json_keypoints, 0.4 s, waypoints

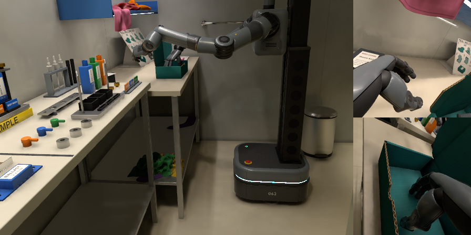R 609 -8 820, -5 -1 -100, 67 74 -4, 56, tips 17 10 124, 27 83 124, 6 82 124, -16 83 121. L 743 201 954, -3 -83 -56, -100 4 -1, 46, tips 16 -16 124, 26 -78 125, 6 -79 125, -15 -78 121. Base. Camera 262 1885 1187, 17 -93 -33, -98 -17 -5
{"right": {"points": [615.3, -6.8, 939.6, 584.0, -36.3, 821.4, 634.4, 20.1, 818.2], "thumb": [16.9, 10.4, 123.5], "index": [26.9, 83.2, 124.3], "middle": [5.6, 81.9, 123.6], "ring": [-15.9, 83.4, 121.1]}, "left": {"points": [746.3, 300.4, 1021.3, 709.9, 202.7, 953.3, 775.8, 200.0, 953.9], "thumb": [16.3, -15.7, 123.7], "index": [26.3, -77.8, 125.2], "middle": [5.6, -78.6, 125.0], "ring": [-15.4, -78.2, 120.9]}, "base": [0.0, 0.0, 0.000]}

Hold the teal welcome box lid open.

{"right": {"points": [615.6, -8.0, 920.4, 583.1, -37.9, 802.4, 634.8, 19.3, 798.9], "thumb": [16.7, 10.3, 123.5], "index": [26.8, 83.4, 124.3], "middle": [5.6, 84.5, 124.9], "ring": [-16.1, 83.5, 121.2]}, "left": {"points": [756.1, 260.1, 1011.2, 721.3, 162.8, 941.7, 787.6, 160.2, 943.9], "thumb": [16.4, -16.2, 123.7], "index": [26.7, -77.6, 125.2], "middle": [5.6, -79.3, 124.8], "ring": [-15.5, -78.3, 121.0]}, "base": [-0.1, 0.0, 0.000]}
